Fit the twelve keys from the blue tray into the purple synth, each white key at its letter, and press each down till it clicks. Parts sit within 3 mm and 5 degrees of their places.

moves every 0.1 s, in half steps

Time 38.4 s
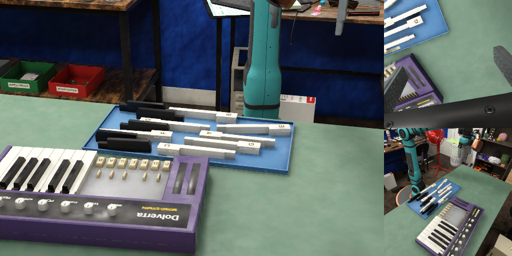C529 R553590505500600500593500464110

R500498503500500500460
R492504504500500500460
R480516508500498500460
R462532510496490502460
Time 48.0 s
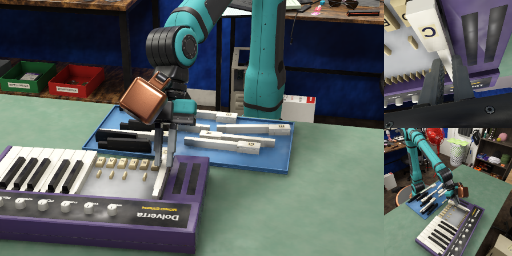C529 R484651482492584446599501486012

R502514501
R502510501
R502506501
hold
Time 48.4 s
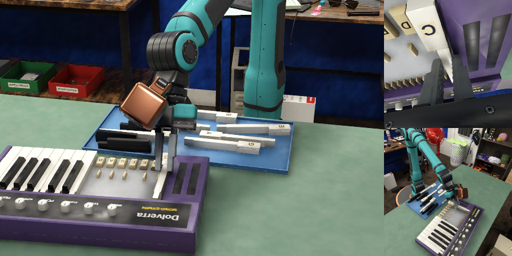C529 R484653483492584446599501486012

hold
hold
R502500501500500500510
R502500501500500500506
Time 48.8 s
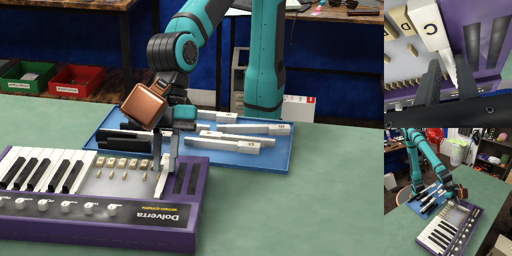C529 R484654482492584447599501486021

hold
R502496501
hold
R502490501
R502486501
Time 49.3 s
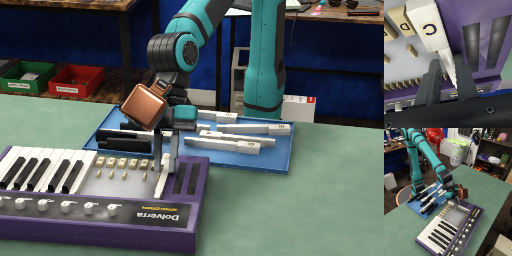C529 R485654482492584447599501486018

R500482503
R498482499500500500482
R495486487
R492492473
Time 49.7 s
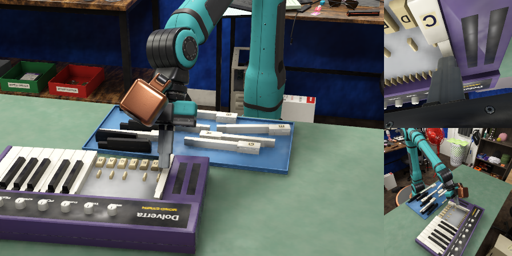C529 R484651482492584447599501486000

R492502473
R495510482
R499516494
R502520501498498499500
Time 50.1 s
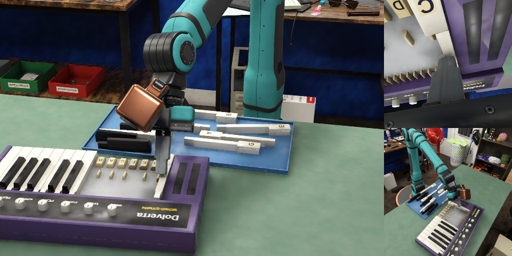C529 R483652478492584447599501486000

R500524503
R500526503
R500524503
R503514502503500500500
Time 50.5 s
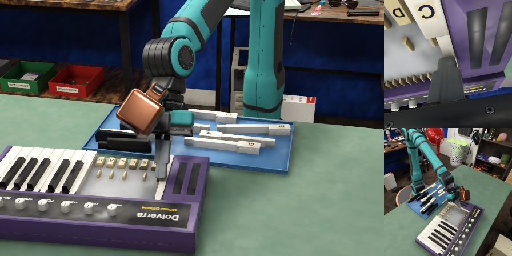C529 R483654478493583445599500487000

R503508502
R503500502
R503498502
hold
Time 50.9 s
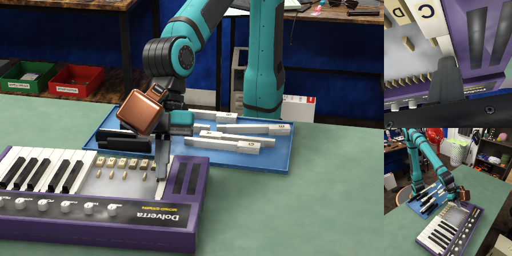C529 R483654478493584446599500487000

hold
R500486510
R500476522500498500500
R497474547500484500500
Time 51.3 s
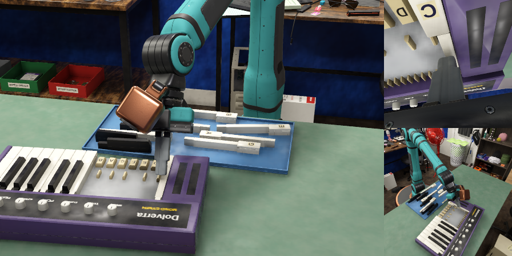C529 R483653479493584447599500487000

R499480572500468500500
R497490595500444500500
R498494611502426501519
R499494621502414501500
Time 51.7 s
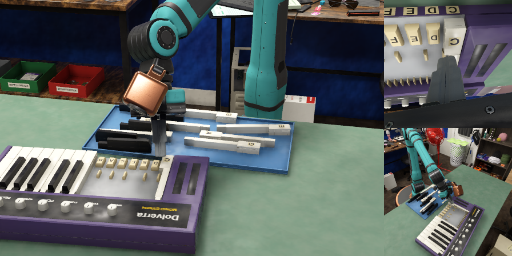C529 R482651495509585447598501518010

R499496624503410500500
R500496626503408500500
R500498629503406500500
R499498631503406500500
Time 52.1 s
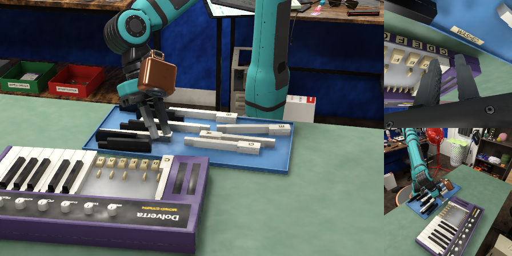C529 R482651515533585459577502564019

R499500631503408500500
R498500625504412501500
R498502618504420501500
R499502607504434501500
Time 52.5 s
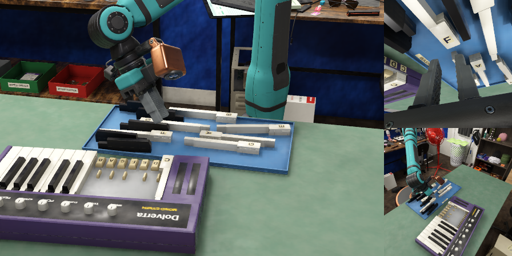C529 R482651535547586478539502592019

R498504594504452501500
R502506574503472500500
R506508555503486500500
R506508533
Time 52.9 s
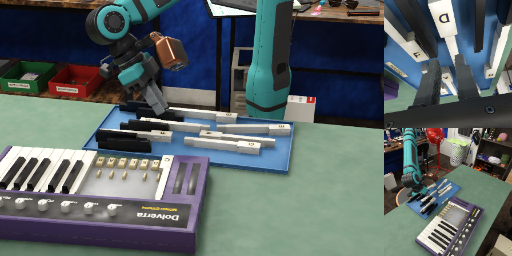C529 R482652546550586487523501597019

R505504518
hold
hold
hold
R509502497502500501500
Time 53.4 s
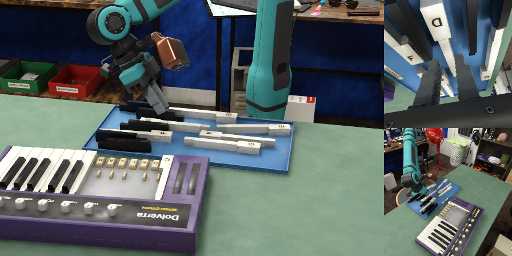C529 R482653547550586488523500597019

R518508495
R529514493
R533520494
R531524495
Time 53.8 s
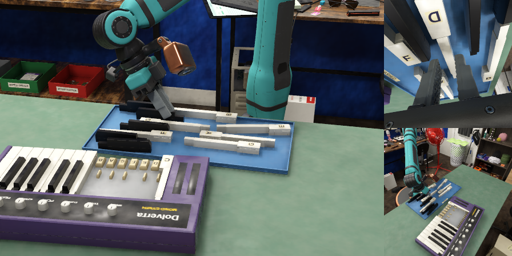C529 R486656546550586489523500597019

R525526496
R519526497
R516524499
R513516499
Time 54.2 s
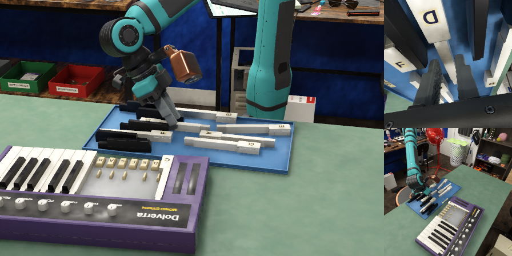C529 R489660546550586489523500597019

R507508500500500500481
hold
R503500502
hold
R502498501
R502486501
R502468501
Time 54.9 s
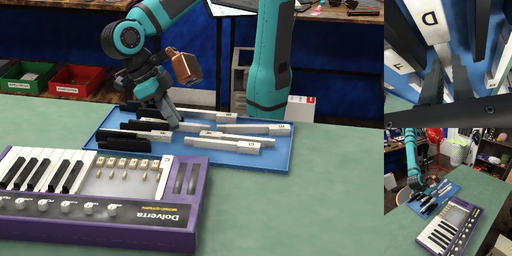C529 R489660545550586489523500597012

R503442500
R501426491499504502500
R496424461500520500500
R491434425500540500500
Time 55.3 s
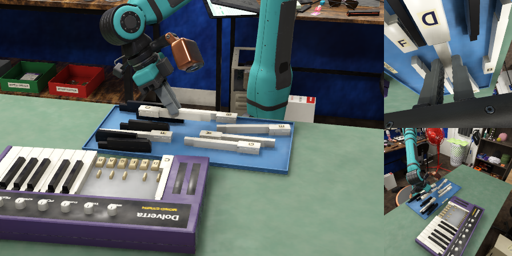C529 R489651544549586487525500597012

R484452396500562500500
R482466383498576499500
R480476379497586500500
R478482378497590500500
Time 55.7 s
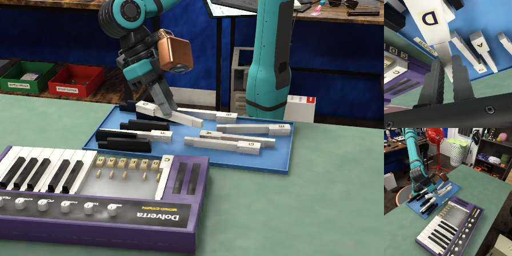C529 R486644526542586471559498581012

R475486378496592502500
R475490378496592502500
R474494380496592502500
R475498382496590502500
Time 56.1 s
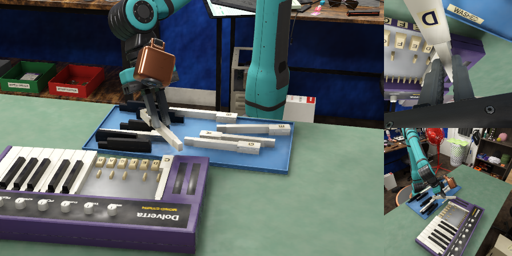C529 R482643507522587455591499542012

R476502391496586502500
R478504399496578502500
R481508411496562502500
R484512421496544502500
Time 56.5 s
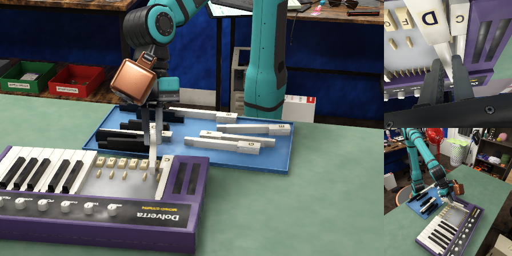C529 R479644490500586449600499499012

R489520439499526502500
R492520455
R497516476
hold
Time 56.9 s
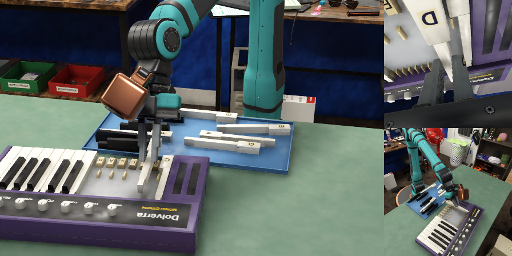C529 R477647481494586450599500487012

R501500498
hold
hold
R500506500497500500500
R501514498
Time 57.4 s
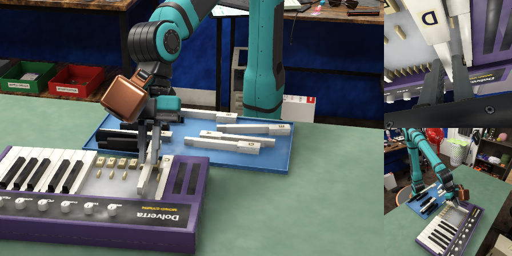C529 R477648480493586449599500487012

R501522498
R501524498
R502524501
R502520501
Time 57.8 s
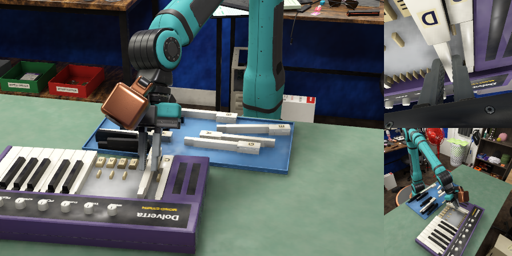C529 R477652480493585448599500487012

R502518501
R502518501
R502520501
R503522500
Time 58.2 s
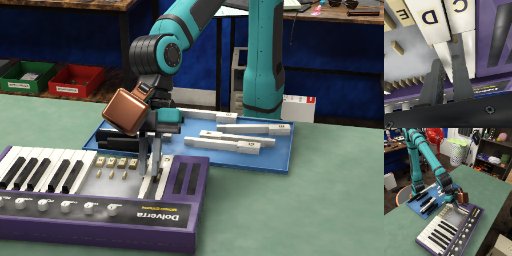C529 R477654480493585448599500487012

R501524498
R501524498500500500500
hold
R502512501
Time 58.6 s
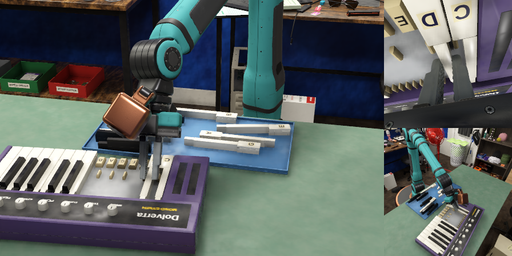C529 R477656480493585448599500487012

R502504501
R502496501503500500500
hold
hold
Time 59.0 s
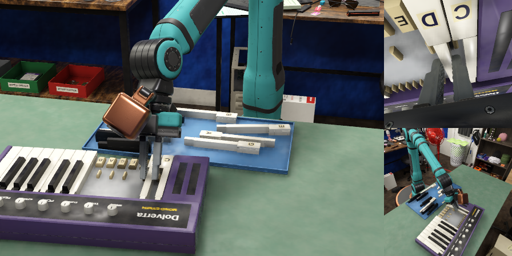C529 R477656480493585448599500487012

hold
R502494501500500500510
R502494501500500500506
hold
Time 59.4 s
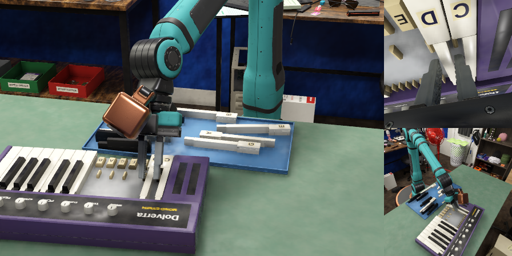C529 R477656480493585448599500487018

hold
R500496503
R501482506
R505466511
R519454525500504500500
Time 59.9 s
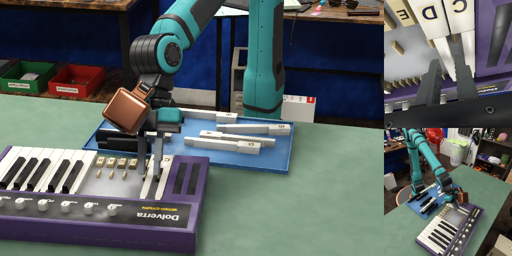C529 R477653481493585448599500487018

R539452542500510500500
R563460561500528500500
R581468573500548500505
R589480582500562500500
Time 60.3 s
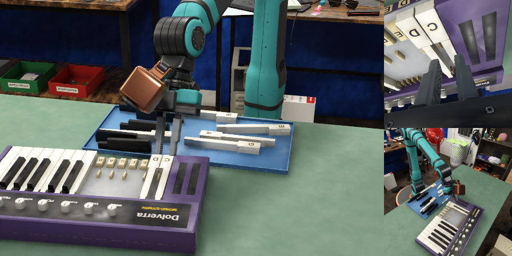C529 R485648488487585450597500475018

R594486585499568502500
R598492587499572502500
R599496589500574500500
R600498591500574500500
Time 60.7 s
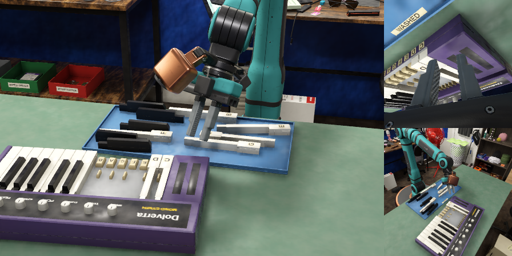C529 R503646504466585460577500436023

R599500593500574500500
R600502594500574500500
R602504595500574500500
R602508595500574500500
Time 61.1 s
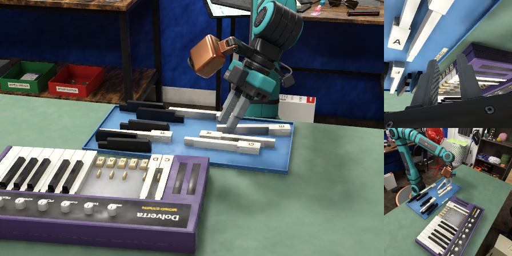C529 R519647519452585476545499411023

R602512595500572500500
R596514589501568498500
R588516583503562500500
R576516573504548498500
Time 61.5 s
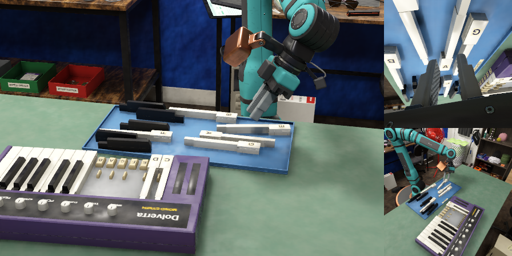C529 R532649531447584492513498401023

R564516562504532498500
R547518548
R529522535
R516518523
